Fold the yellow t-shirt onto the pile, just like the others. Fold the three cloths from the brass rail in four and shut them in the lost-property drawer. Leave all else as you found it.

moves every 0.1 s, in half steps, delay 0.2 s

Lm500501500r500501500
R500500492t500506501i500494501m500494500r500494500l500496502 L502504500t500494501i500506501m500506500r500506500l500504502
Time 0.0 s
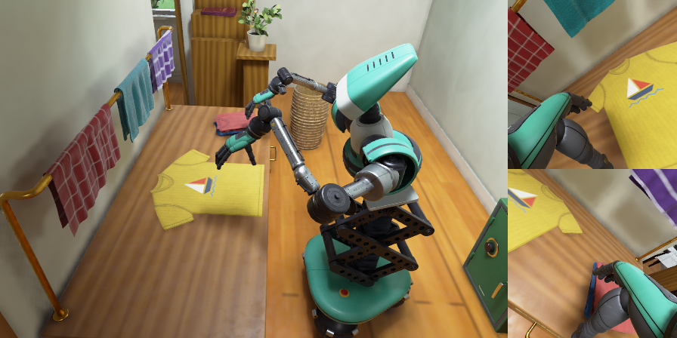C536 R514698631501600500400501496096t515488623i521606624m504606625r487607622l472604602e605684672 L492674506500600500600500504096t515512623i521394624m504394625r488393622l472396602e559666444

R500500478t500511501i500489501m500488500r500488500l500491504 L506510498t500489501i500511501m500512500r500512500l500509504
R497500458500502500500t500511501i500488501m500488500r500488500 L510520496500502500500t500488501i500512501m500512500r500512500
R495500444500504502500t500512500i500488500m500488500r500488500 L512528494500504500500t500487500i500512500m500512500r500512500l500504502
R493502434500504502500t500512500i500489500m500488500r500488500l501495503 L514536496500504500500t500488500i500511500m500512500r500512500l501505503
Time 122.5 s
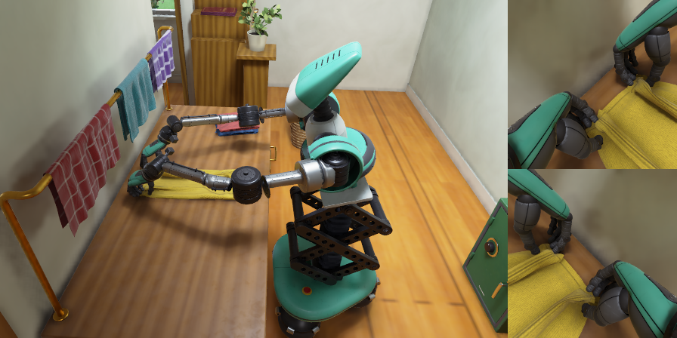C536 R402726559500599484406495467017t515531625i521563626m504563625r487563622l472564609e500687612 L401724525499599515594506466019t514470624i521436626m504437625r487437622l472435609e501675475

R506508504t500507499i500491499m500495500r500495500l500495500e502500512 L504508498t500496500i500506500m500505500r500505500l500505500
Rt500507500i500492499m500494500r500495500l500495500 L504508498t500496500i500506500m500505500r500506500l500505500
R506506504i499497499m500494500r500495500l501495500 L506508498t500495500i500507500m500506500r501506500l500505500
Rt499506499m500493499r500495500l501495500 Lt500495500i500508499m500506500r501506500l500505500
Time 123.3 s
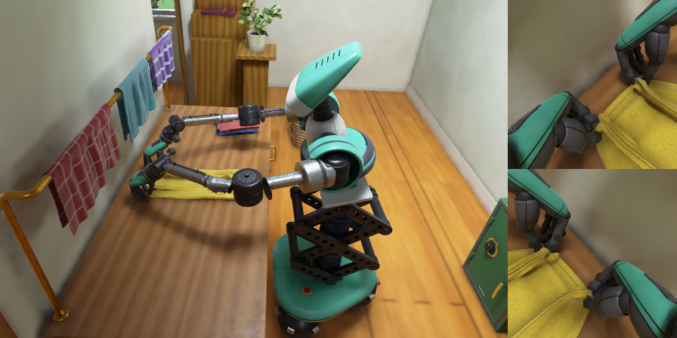C536 R404725559500599484406494467000t515539626i521557626m503552627r487550622l472552609e501687614 L403723525499599516594506466002t515464625i522447627m503448626r487451622l472448609e501675472

Rt503535485i498478492m501488494 Lt503472488i498518492m501510495
Rt503536484i498478491 Lt504466484i498521490m501511494
L500510498i499522491
Ri496479491 Lm501510495
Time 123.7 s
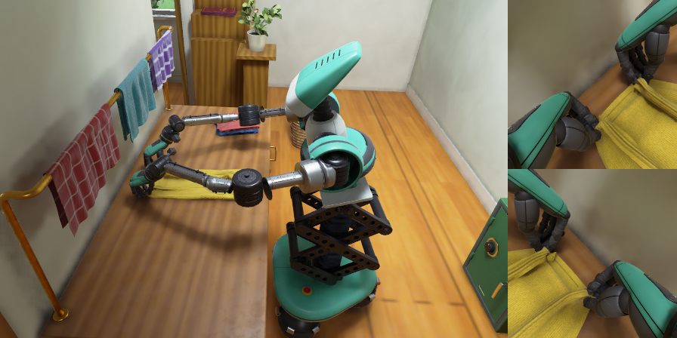C536 R404726559500599484406495467000t516540626i523555627m502551626r487547622l472549609e501687614 L403723525499599516594506466000t513462625i518447626m504449626r488453622l472451609e501675472

hold
hold
hold
hold
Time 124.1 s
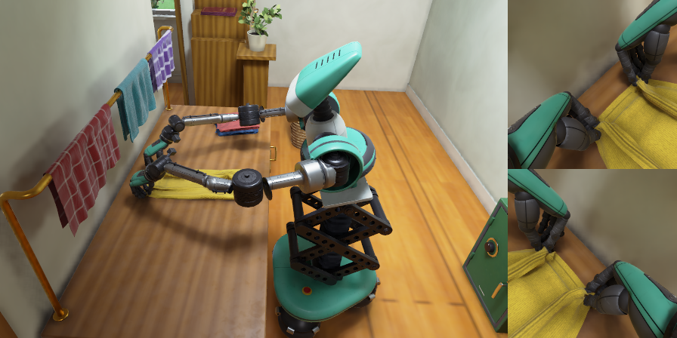C536 R404726559500599484406495467000t516543625i526555627m502549626r487547622l472549609e501687614 L403723525499599516594506466000t514462625i522449626m504450626r488453622l472451609e502675472

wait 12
R502496502 L502500498
R504484502 L504488498
R508468502 L510474498500500500500m501510495e506480482
R512456502500500504500 L516460498500500502500
R524450502500500506500 L526452498500500506500
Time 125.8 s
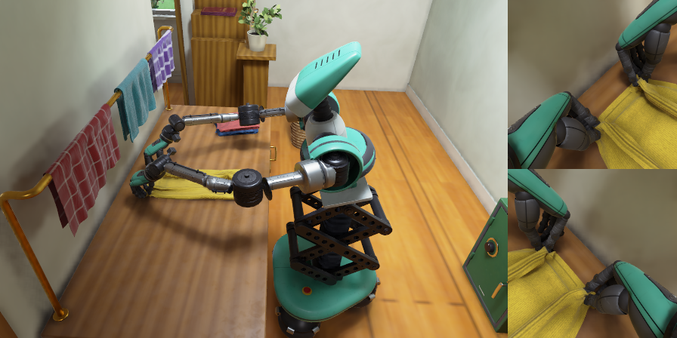C536 R404724559500599484406495467000t516543625i526555627m502549626r487547622l472549609e501686616 L403722525500599516594506466000t514462625i522449626m504450626r488453622l472451609e502673470

R536452501500502508500 L536452499500498508500
R544456501500502508500 L542454499500498508500
R548458499498500508500 L546456501500500508500
R548460499498500508500 L548458501500500508500
